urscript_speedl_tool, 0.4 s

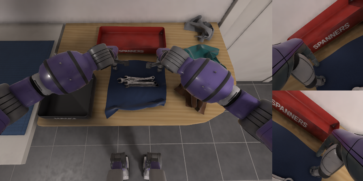R 109 541 373, 0 100 3, 0 -3 100, 17, tips 15 24 124, 15 69 125, 7 43 74, -10 40 66. L -99 542 385, 0 100 3, 0 3 -100, 17, tips 15 -24 124, 15 -69 125, 6 -44 75, -10 -40 67. Base. Head 0 66. Camera 558, 0 91 41, 100 0 0

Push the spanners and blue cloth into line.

speedl(in_tool([0.000, 0.000, 0.009, 0.00, 0.00, 0.00]), a=5) # right
rq_move(210) # right
set_thumb([0.000, 0.000, 0.000]) # right
set_index([0.000, 0.000, 0.000]) # right
set_middle([0.000, 0.000, 0.000]) # right
set_ring([0.000, 0.000, 0.000]) # right
speedl(in_tool([0.000, 0.000, 0.009, 0.00, 0.00, 0.00]), a=5) # left
rq_move(209) # left
set_thumb([0.000, 0.000, 0.000]) # left
set_index([0.000, 0.000, 0.000]) # left
set_middle([0.000, 0.000, 0.000]) # left
set_ring([0.000, 0.000, 0.000]) # left
set_base([0.000, 0.000, 0.000])
set_head([0.00, 0.00])
